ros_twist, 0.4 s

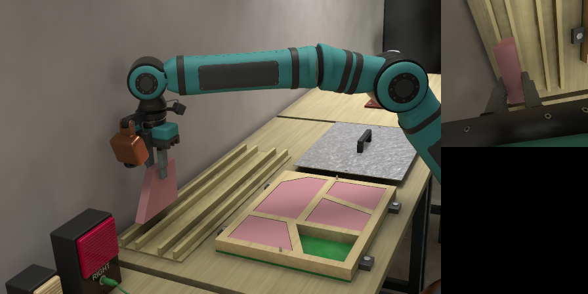R 851 390 136, 2 -1 -100, -99 12 -2, 23. Base. Camera 220 1420 646, 38 -85 -36, -92 -39 -6

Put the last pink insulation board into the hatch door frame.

twist: {linear: {x: -0.227, y: 0.012, z: -0.009}, angular: {x: -0.24, y: -0.55, z: -0.73}}
gripper: {position: 0.019}
cmd_vel: {linear: {x: 0.000, y: 0.000}, angular: {z: 0.000}}
